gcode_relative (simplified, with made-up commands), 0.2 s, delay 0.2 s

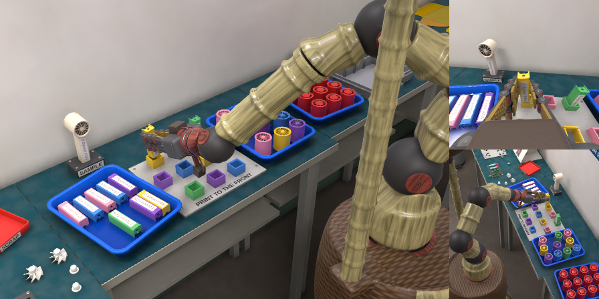R 503 428 916, 90 21 -39, 27 -96 10, 24. Base. Camera -565 781 1660, 72 -38 -58, -47 -88 -1

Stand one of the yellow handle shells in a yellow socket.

G91 G1 X0.7 Y0.2 Z-0.4 A0.3 B0.0 C0.1 S19.8
